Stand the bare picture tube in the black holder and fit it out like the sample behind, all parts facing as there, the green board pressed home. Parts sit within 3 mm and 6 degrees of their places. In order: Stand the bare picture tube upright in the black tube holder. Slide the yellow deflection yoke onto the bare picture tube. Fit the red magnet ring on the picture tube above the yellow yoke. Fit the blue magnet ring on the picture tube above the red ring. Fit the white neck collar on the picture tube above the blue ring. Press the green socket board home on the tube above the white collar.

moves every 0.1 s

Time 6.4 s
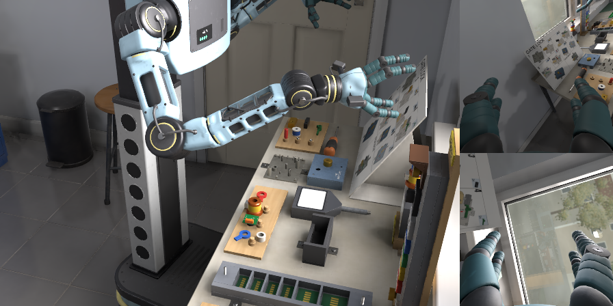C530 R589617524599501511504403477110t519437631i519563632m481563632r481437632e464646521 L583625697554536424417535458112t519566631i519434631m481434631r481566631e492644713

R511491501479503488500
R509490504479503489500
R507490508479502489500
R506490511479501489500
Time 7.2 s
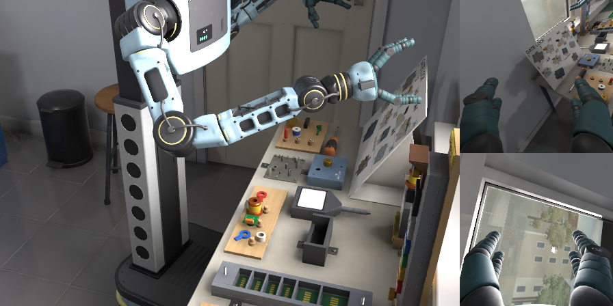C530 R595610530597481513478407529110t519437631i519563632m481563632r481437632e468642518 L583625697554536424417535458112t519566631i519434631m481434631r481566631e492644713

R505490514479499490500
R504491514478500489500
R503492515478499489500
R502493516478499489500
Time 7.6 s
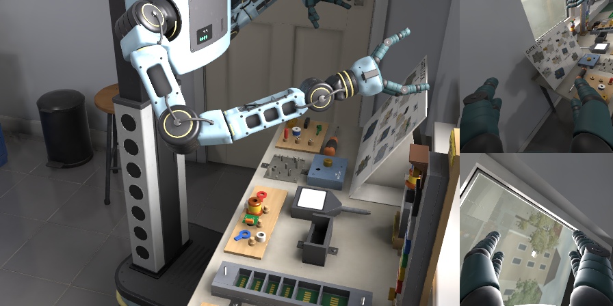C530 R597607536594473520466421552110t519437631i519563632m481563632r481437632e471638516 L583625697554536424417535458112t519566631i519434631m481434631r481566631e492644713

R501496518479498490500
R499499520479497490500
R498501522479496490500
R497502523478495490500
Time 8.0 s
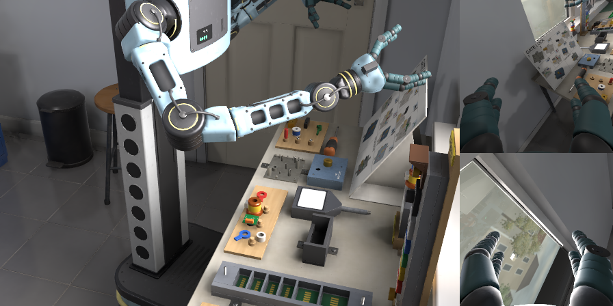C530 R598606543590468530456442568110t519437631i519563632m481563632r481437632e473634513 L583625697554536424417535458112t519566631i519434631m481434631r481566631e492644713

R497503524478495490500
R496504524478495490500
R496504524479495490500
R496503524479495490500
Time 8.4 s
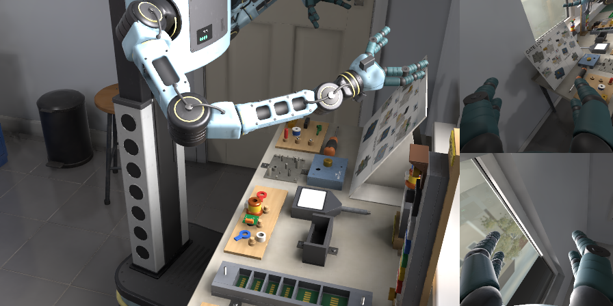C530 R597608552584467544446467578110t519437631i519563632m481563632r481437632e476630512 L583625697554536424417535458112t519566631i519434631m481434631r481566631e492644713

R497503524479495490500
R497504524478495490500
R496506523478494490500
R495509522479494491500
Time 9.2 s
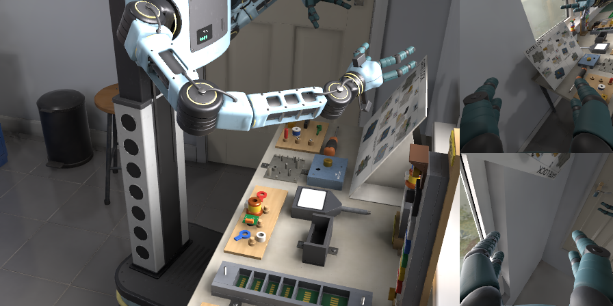C530 R593616568568480570433520571110t519437631i519563632m481563632r481437632e481622511 L583625697554536424417535458112t519566631i519434631m481434631r481566631e492644713

R490522516479491492500e509485499
R490523516479491492500e509486500
R490522516479490492500
R490522516479490492500
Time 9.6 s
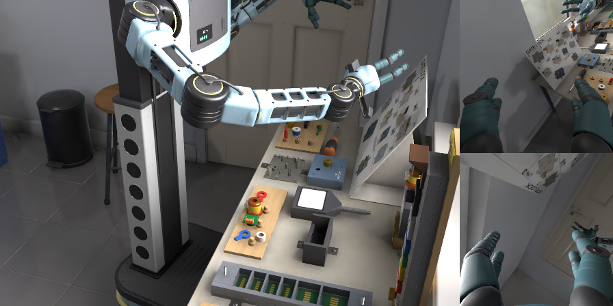C530 R590625574559493581429543555110t519437631i519563632m481563632r481437632e484618511 L583625697554536424417535458112t519566631i519434631m481434631r481566631e492644713

R490522516478491492500
R490523516478491492500
R489523513479490493500
R489525508479489494500
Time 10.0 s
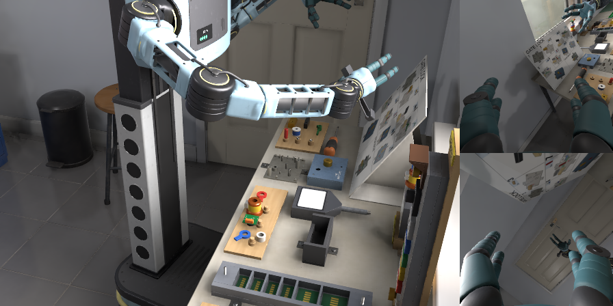C530 R587633579549510587429562533110t519437631i519563632m481563632r481437632e487614511 L583625697554536424417535458112t519566631i519434631m481434631r481566631e492644713

R488526502479489495500
R488528497479488495500
R487529493480488496500
R487529490480487497500
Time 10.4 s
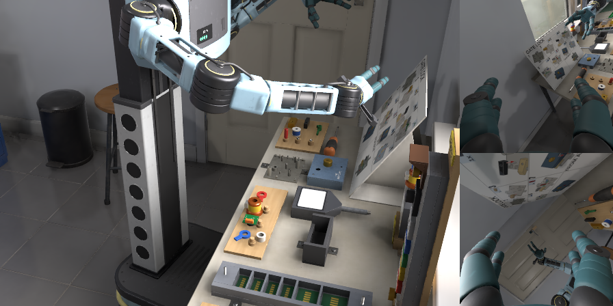C530 R583644578538529588430571507110t519437631i519563632m481563632r481437632e489611512 L583625697554536424417535458112t519566631i519434631m481434631r481566631e492644713

R486529490480487497500
R486530490479487497500
R486530490479487497500
R487528491480488497500
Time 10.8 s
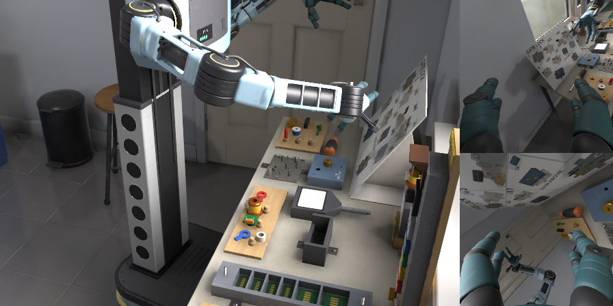C530 R578655575526549583433571478110t519437631i519563632m481563632r481437632e492607513 L583625697554536424417535458112t519566631i519434631m481434631r481566631e492644713

R491519493486492498500
hold
hold
hold
hold
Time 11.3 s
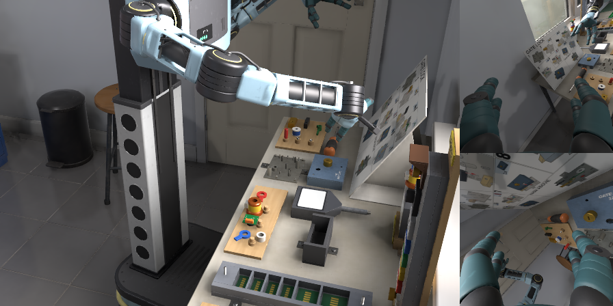C530 R577659574522556580435570469110t519437631i519563632m481563632r481437632e493606514 L583625697554536424417535458112t519566631i519434631m481434631r481566631e492644713

hold
hold
R498499500
hold
R498499500
R498499500
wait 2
R495509496493495498500
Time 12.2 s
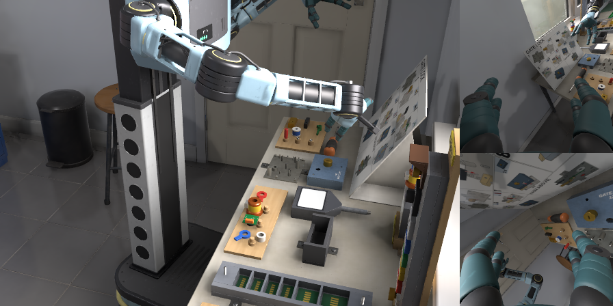C530 R576659574522556580435570469110t519437631i519563632m481563632r481437632e493606514 L583625697554536424417535458112t519566631i519434631m481434631r481566631e492644713

R491519492486491497500
R488525486481488498500
R487524481480487499500e508487506
R487520475480487501500e509484507
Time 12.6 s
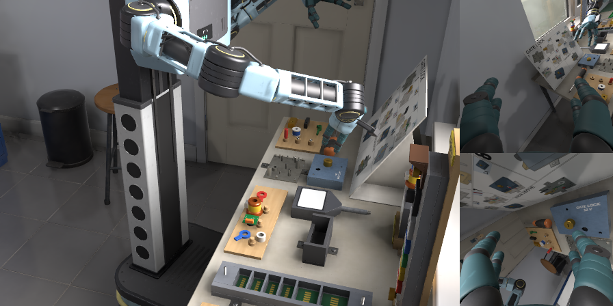C530 R573667570514570570442563449110t519437631i519563632m481563632r481437632e495603515 L583625697554536424417535458112t519566631i519434631m481434631r481566631e492644713

R487517469480487502500
R487514465479488503500
R487513463479488504500
R487513462479488505500
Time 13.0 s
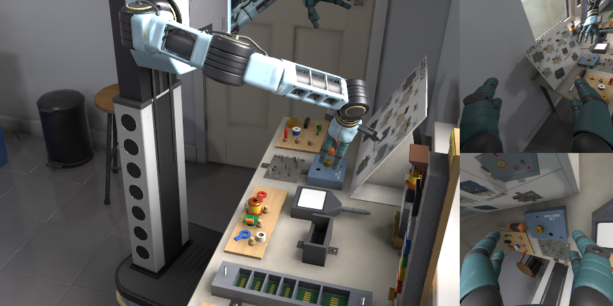C530 R569673558502585553450546427110t519437631i519563632m481563631r481437632e497598517 L583625697554536424417535458112t519566631i519434631m481434631r481566631e492644713

R487513461479487505500
R486513462479487504500
R486513462479487504500
R487514463480488504500
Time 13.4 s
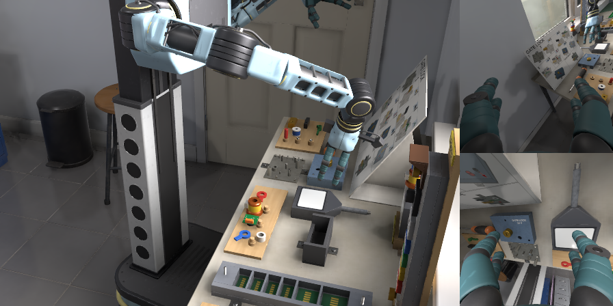C530 R564678544491595530460524411110t519437631i519563632m481563631r481437632e499595519 L583625697554536424417535458112t519566631i519434631m481434631r481566631e492644713

R488516465481489504500
R490519470484490503500
R491522478487492503500e503510506
R494522486e503515505
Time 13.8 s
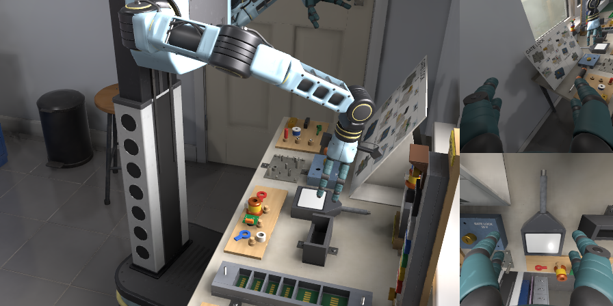C530 R560684533484598509471504404110t519437631i519563632m481563631r481437632e500596521 L583625697554536424417535458112t519566631i519434631m481434631r481566631e492644713

R496518493496498501500
R498511498
hold
hold
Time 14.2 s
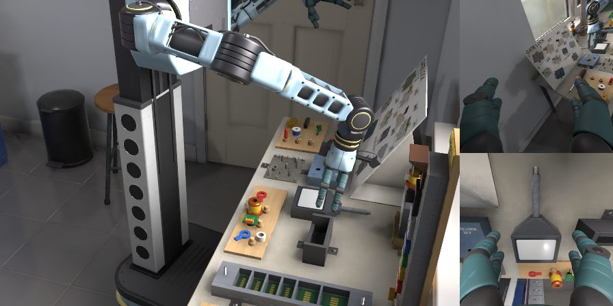C530 R560689531483598505473500404110t519437631i519563632m481563631r481437632e501600522 L583625697554536424417535458112t519566631i519434631m481434631r481566631e492644713

hold
R495507500499500499500
R493515500499501499500
R493525500
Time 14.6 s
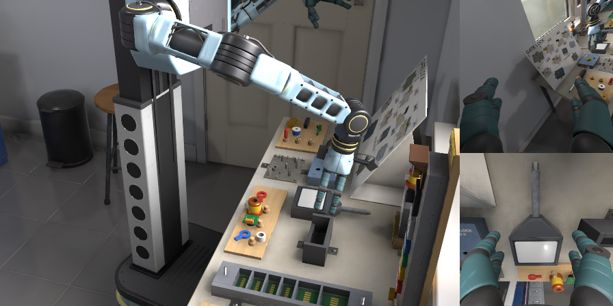C530 R558692531484599504472500404110t519437631i519563632m481563631r481437632e501600522 L583625697554536424417535458112t519566631i519434631m481434631r481566631e492644713

R495529500
R497526500
R498518500
hold
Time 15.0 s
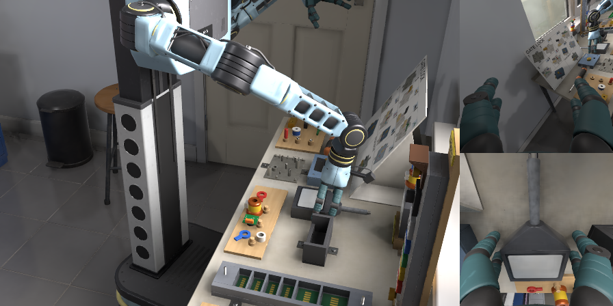C530 R558701531484599504472500404110t519437631i519563632m481563631r481437632e501606524 L583625697554536424417535458112t519566631i519434631m481434631r481566631e492644713

R499503500
hold
Rt500504500i500496500m500496500r500504500
hold
Rt500504500r500504500
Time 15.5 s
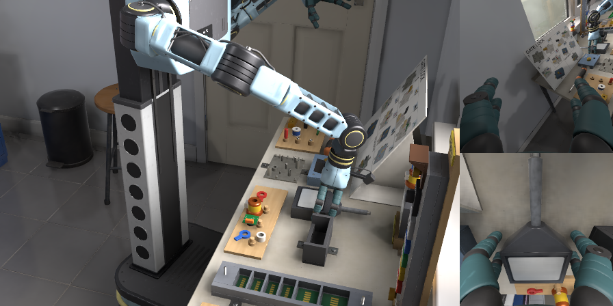C530 R558701531484599504472500404102t519441632i519559632m481560631r481440631e502607524 L583625697554536424417535458112t519566631i519434631m481434631r481566631e492644713

Rt500504500i500496500m500496500r500498500
Rt500504500m500501500
Ri500497500
Rt500503500i500497500r500499500
Rt500503500i500497500
Rt500503500i500497500
Rt500503500i500497500
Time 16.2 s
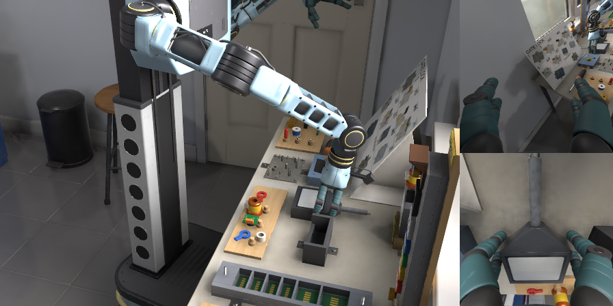C530 R558701531484599504472500404089t519448632i519553632m481561631r481437631e502607524 L583625697554536424417535458112t519566631i519434631m481434631r481566631e492644713

Rt500503500i500497500m500501500
Rt500504500i500497500
Ri500497500
Rt500504500i500497500
Rt500504500i500497500
Ri500497500
Rt500504500i500497500
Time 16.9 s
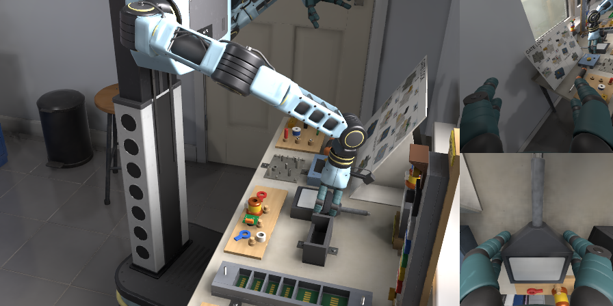C530 R558701531484599504472500404078t519454631i519548632m481562631r481437631e502607524 L583625697554536424417535458112t519566631i519434631m481434631r481566631e492644713

Rt500499500i500497500
Ri500496500
Rt500505500i500493500m500492502r500508502
Rt500517499i500476499m500474504r500526504
Rt500528496i500462493m500457501r500544502
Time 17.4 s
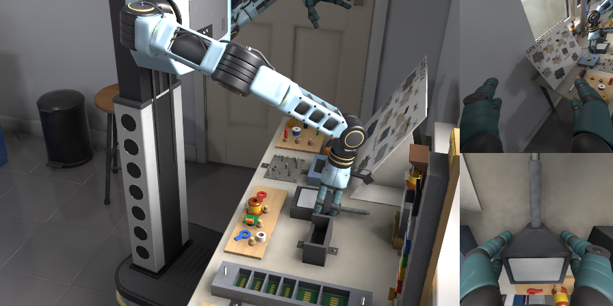C530 R558701531484599504472500404071t519457631i519543632m481558632r481442632e502607524 L583625697554536424417535458112t519566631i519434631m481434631r481566631e492644713

Rt500528495i500459490m500454498r500546499
Ri500460490m500454498
hold
Rt499524496m500456498
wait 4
R499501499
hold
hold
hold
R498494499499500498500
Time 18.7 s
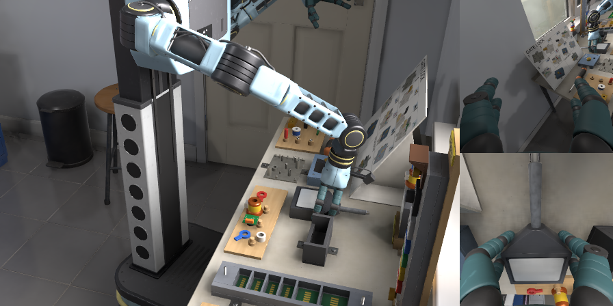C530 R558701531484599504472500404065t519460631i519541632m481556633r481444633e502607524 L583625697554536424417535458112t519566631i519434631m481434631r481566631e492644713

R498487499499500496500e491489486
R498474499498498492500e485478477
R497465499497496488500
R496462499497493484500
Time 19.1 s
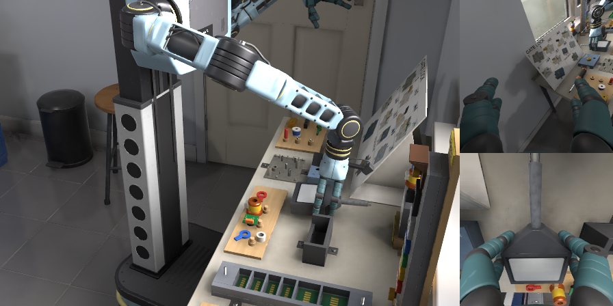C530 R558694531492600501474499404065t519460631i519541632m481556633r481444633e497600518 L583625697554536424417535458112t519566631i519434631m481434631r481566631e492644713

R495464499498491482500
R494468499498489482500
R494471498498487482500e467482475
R494473498498486482500e465489476
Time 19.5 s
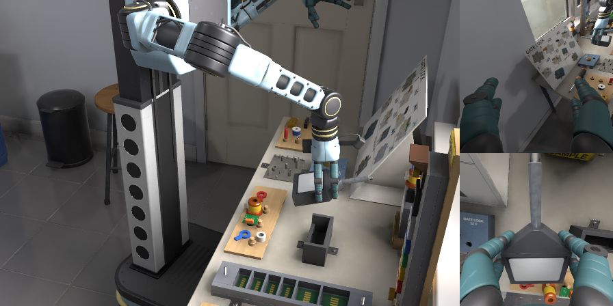C530 R557683530514599498486500401065t519460631i519541632m481556633r481444633e487589508 L583625697554536424417535458112t519566631i519434631m481434631r481566631e492644713

R495474496499486481500e464490478
R495476494500486481500i501461490m501456498r501543499e463492480
R493480491501486482500e460503480
R493484487502485483500e455510480
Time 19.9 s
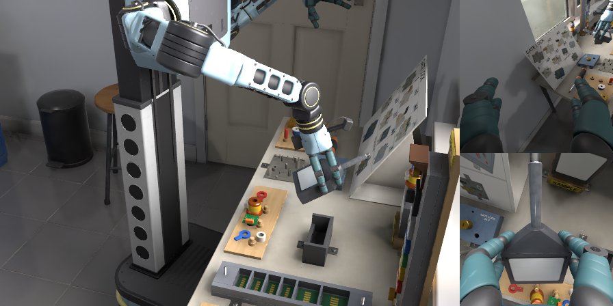C530 R556674529537593501503500400065t519460631i519541632m481556633r481444633e474587501 L583625697554536424417535458112t519566631i519434631m481434631r481566631e492644713

R492487483503485483500i501461490m501457498r501543499
R492489480504484483500
R492490480505484483500i501461490m501457498r501543499
R492490481505484483500i501461490m501457498r501543499
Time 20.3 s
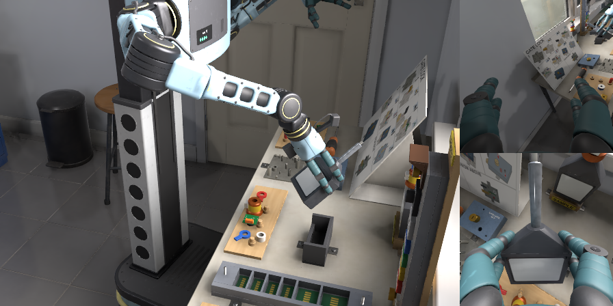C530 R554670523553583514523502403065t519460631i519541632m481556633r481444633e458591496 L583625697554536424417535458112t519566631i519434631m481434631r481566631e492644713

R493490480505485483500i501461490m501457498r501543499
R493490480504487483500i501461490m501457498r501542499
R493492479504490482500i501461490m501457498r501542499
R492495478504496481500i501461490m501457498r501542499
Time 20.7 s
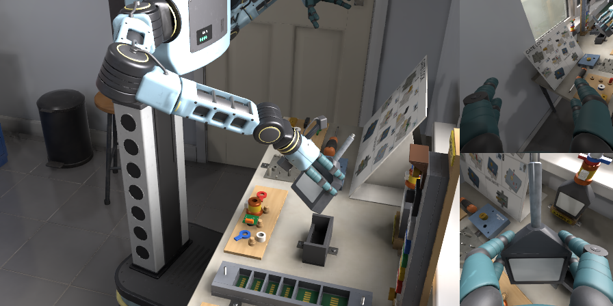C530 R552667517566570528538501408065t519460631i519541632m481556632r481444633e446597494 L583625697554536424417535458112t519566631i519434631m481434631r481566631e492644713

R492497476504502481500i501461490m501457498r501542499
R491499476505508481500i501461490m502457498r502542499
R492501476505511481500i501461490m502457498r502542499
R493502479505511484500i501461490m502457498r502542499
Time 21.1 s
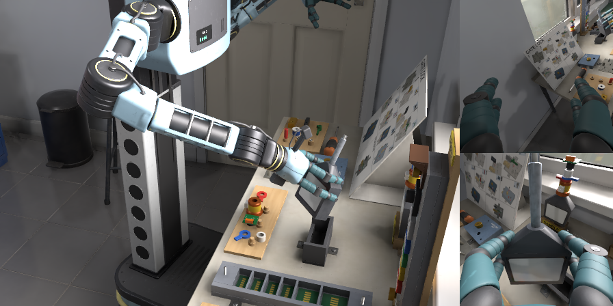C530 R550666509582551527533498406064t519460631i519541632m481556633r481444633e436605496 L583625697554536424417535458112t519566631i519434631m481434631r481566631e492644713

R494502483504509487500i501461490m502457498r502542499
R495500486503507489500i502461490m502457498r502542499
R495500487503508489500i502461490m502457498r502542499
R495501485503511487500i502461490m502457498r502542499
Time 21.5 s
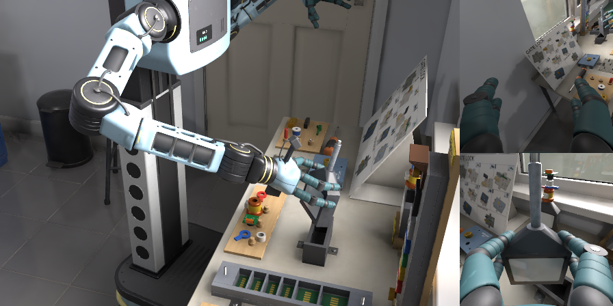C530 R549666503590538521523498403064t519460631i519541632m481556633r481444633e429617500 L583625697554536424417535458112t519566631i519434631m481434631r481566631e493644714

R493504483503515487500i502461490m502457498r502542499
R492506484502520489500i502461490m502457498r502542499
R493506488501522491500i502461490m502457498r502542499
R495506494501523493500i502461490m502457498r502542499
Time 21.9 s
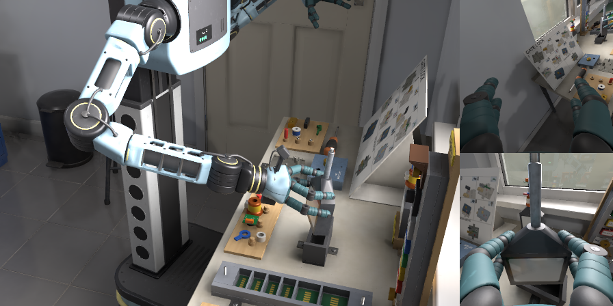C530 R547668498597525503503499400064t519460631i519540632m481556633r481444632e422633511 L583625697554536424417535458112t519566631i519434631m481434631r481566631e493644713

R498505498500523494500i502462490m502458498r502542499e496515514
R499505499500522494500i502462490m502458498r502542499e501507506
R499504500500520495500i502462490m502458498r502542499e505502500
R499502501500515496500i502462490m502458498r502542499e506501498
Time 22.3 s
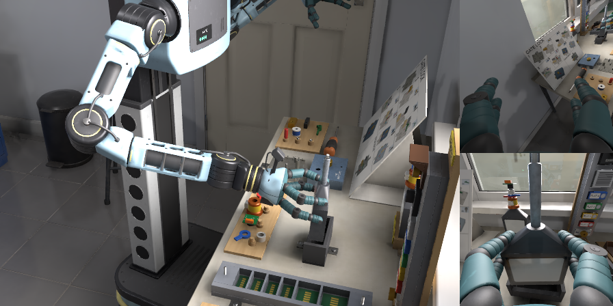C530 R546670496596518477477500403064t519460631i519540632m481556632r481444632e421636514 L583625697554536424417535458112t519566631i519434631m481434631r481566631e492644713

R499502501500510498500i502461490m502458498r502542499
Ri502461490m502458498r502542499
Ri502462490m502458498r502541499
Ri502462490m502458498r502541499
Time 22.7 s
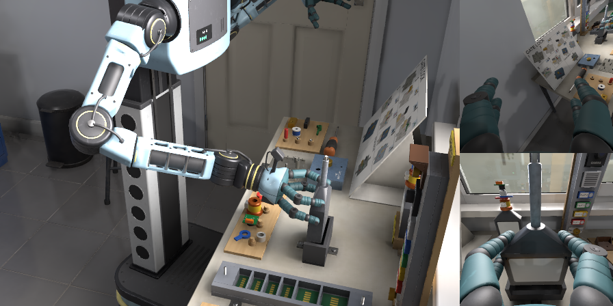C530 R546671496593517469468500405064t519460631i519540632m481555632r481444632e422637514 L583625697554536424417535458112t519566631i519434631m481434631r481566631e492644713

Ri502462490m502458498r502541499
Ri502462490m502458499r502541500
Ri502462490m502458499r502541500
Ri502462490m502458499r503541500
Ri502462490m503458499r503541500
R500498501i502462490m503458499r503541500
Ri502462490m503458499r503541500
Ri502462490m503458499r503541500
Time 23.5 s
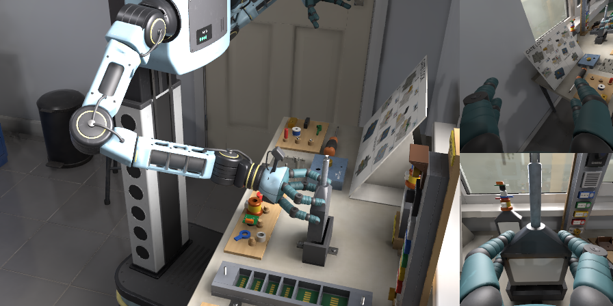C530 R547670496593517469468500405064t519460631i519540632m481555632r481444632e423637514 L583625697554536424417535458112t519566631i519434631m481434631r481566631e492644713

R499499500i502462490m503458499r503541500
Ri502462490m503458499r503541500
Ri502462490m503458499r503541500
R499500500500500499500i503462490m503458499r503541500e501499499
R500501500i503462490m503458499r503541500e502500499
R501503499499500498500i503462490m503458499r503541500e503501500
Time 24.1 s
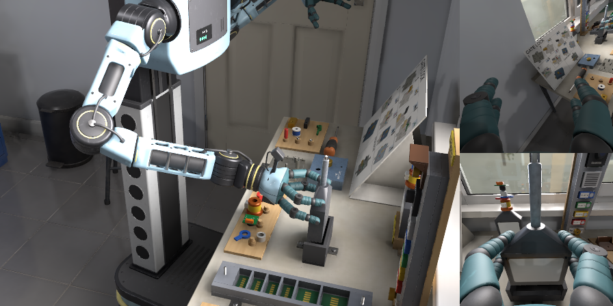C530 R547671496594516469468500405064t519460631i519540632m481555632r481444632e423637514 L583625697554536424417535458112t519566631i519434631m481434631r481566631e492644713

R501504499i503462490m503458499r503541500e503502500
R500505500i503462490m503458499r503541500e503502501
R500506500i503462490m503458499r503541500
R499506500i503462490m503458499r503541500
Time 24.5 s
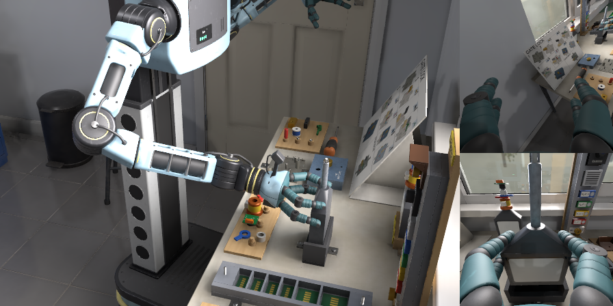C530 R547673496594515469468500405064t519460631i519540632m481555632r481444632e424637514 L583625697554536424417535458112t519566631i519434631m481434631r481566631e492644713

R499507500i503462490m503458499r503541500
R499506500i503462490m503458499r503541500
R499506500i503462490m503458499r503541500
R499506500t498524497i503462490m503458499r503541500
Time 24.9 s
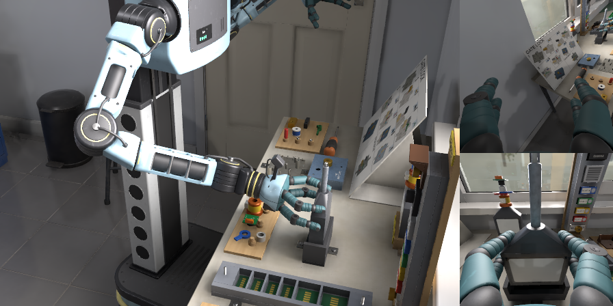C530 R547675496594515469468500405064t519460631i519540632m481556632r481444632e424639515 L583625697554536424417535458112t519566631i519434631m481434631r481566631e492644713

R499506500i503462490m503458499r503541500
R499506500i503462490m503458499r503541500
R499506500i503462490m503459499r503541500
R499506500i503462490m503459499r503540500
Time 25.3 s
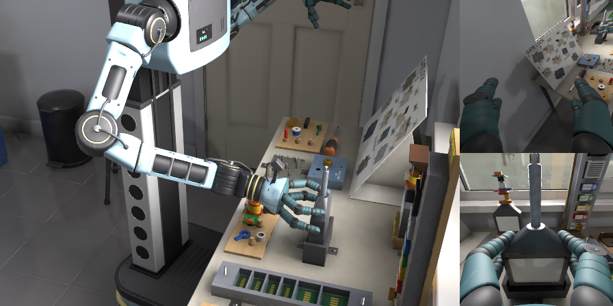C530 R547677496594515469468500405064t519460631i519540632m481556632r481444632e425640516 L583625697554536424417535458112t519566631i519434631m481434631r481566631e492644713

R499506500i503462490m503458499r503540500
R499506500i503462490m503458499r503540500
R499507500i503462490m503459499r503540500
R499507500i503462490m503459499r503540500
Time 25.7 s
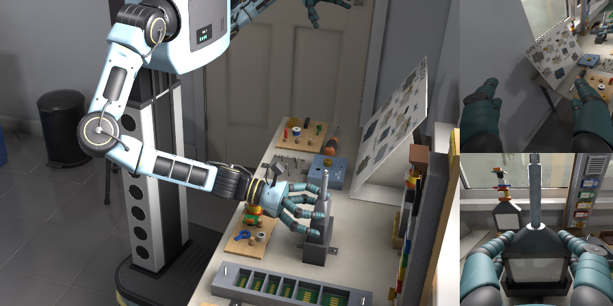C530 R547680496594515469468500405064t519460631i519540632m481556632r481444632e425642518 L583625697554536424417535458112t519566631i519434631m481434631r481566631e492644713

R499507500i503462490m503459499r503540500
R499506500i503462490m503459499r503540500
R499506500i503462490m503459499r503540500
R499505500i503462490m503459499r503540500
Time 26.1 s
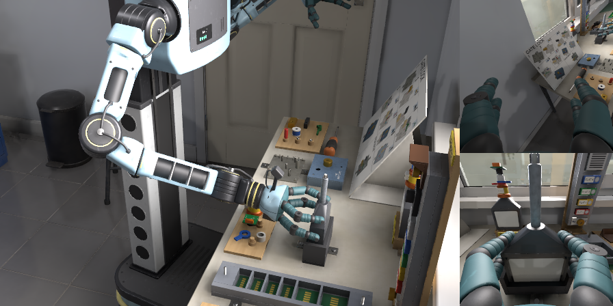C530 R547682496594515469468500405064t519460631i519540632m481556632r481444632e426643518 L583625697554536424417535458112t519566631i519434631m481434631r481566631e492644713

R499505500t499522497i503465492m503463500r503536501
Rt499510499i501484498m501483502r501516502
Rt500499500i500501500m500501500r500499500
R499501500500499500500t500497500i500503500m500502500r500497500
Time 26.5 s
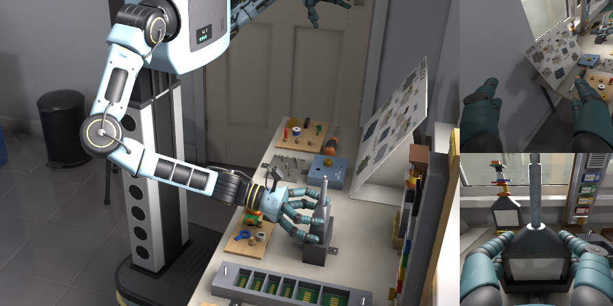C530 R547683496594515469468500405067t519458631i519542632m481558632r481442632e426644519 L583625697554536424417535458112t519566631i519434631m481434631r481566631e492644713

Rt500496500i500504500m500504500r500496500
Rt500480499i500518499m500506500r500495500
Rt500476499i500526498m500507500r500494500
Ri500521499
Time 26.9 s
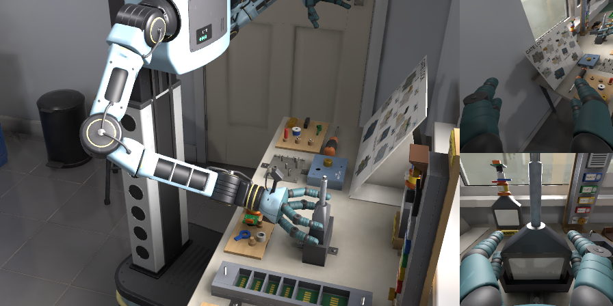C530 R547683496594515470469500405106t519438631i519560632m481565632r481435632e426643519 L583625697554536424417535458112t519566631i519434631m481434631r481566631e492644713

Rt500493500i500509499
R499499500
Ri500498500r500500499
Rt500501500m500498499r500502499
hold
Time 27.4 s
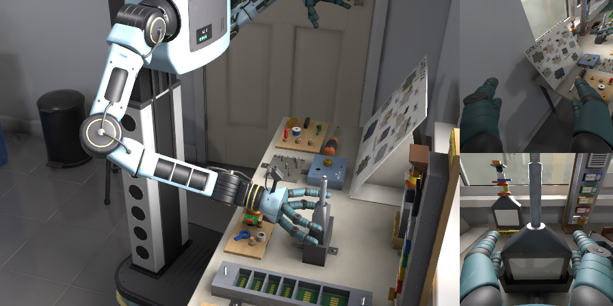C530 R547683496594515470469500405112t519435631i519564631m481565631r481435631e426643519 L583625697554536424417535458112t519566631i519434631m481434631r481566631e492644713

hold
Rm500499500
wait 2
R497498500
R494495502
R488490503
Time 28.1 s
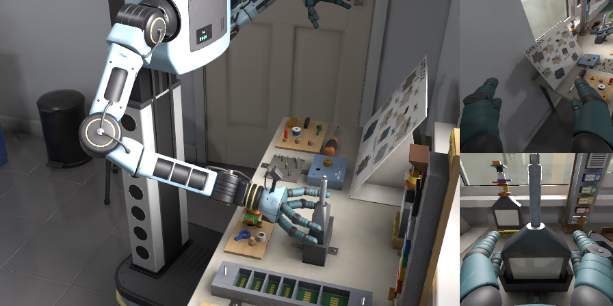C530 R546683496594515470469500405112t519436631i519564631m481564631r481436631e425643518 L583625697554536424417535458112t519566631i519434631m481434631r481566631e492644713

R482484505
R476478509
R474474512501499499500
R480478511501498498500e478484498
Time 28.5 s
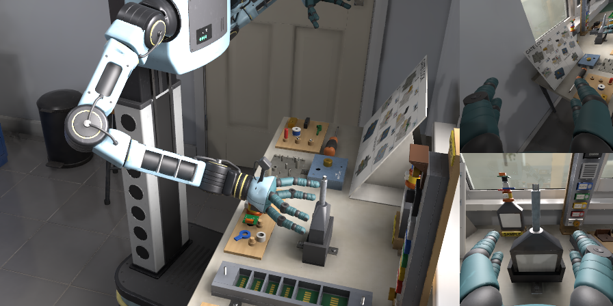C530 R539676499594515470469500405112t519436631i519564631m481564631r481436631e418636515 L583625697554536424417535458112t519566631i519434631m481434631r481566631e492644713

R490487507e484501511
R497495503e488516522
R499496502t500506500i500494500m500494500r500507500e491519525
R498489510501496497500t500512500i500488500m500488500r500513500e490509516
